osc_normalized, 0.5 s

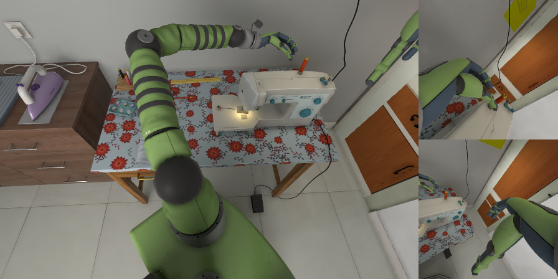R 513 96 598, 0 0 -100, 100 0 0, 118, tips 15 -28 141, 23 110 144, 6 110 144. L 734 419 353, 34 -88 -34, -93 -36 0, 36, tips 15 -15 146, 23 -66 143, 6 -67 143. Camera 15 57 858, 32 41 -85, 79 -62 0

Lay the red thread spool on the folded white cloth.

[0.000, 0.000, 0.000, 0.000, 0.000, 0.000, -1.00, 0.000, 0.000, 0.000, 0.000, 0.000, 0.000, 0.000, 0.000, 0.000, 0.088, -0.224, -0.082, 0.000, 0.000, 0.000, 0.53, 0.000, -0.020, 0.003, 0.000, 0.007, 0.000, -0.002, 0.010, 0.001]
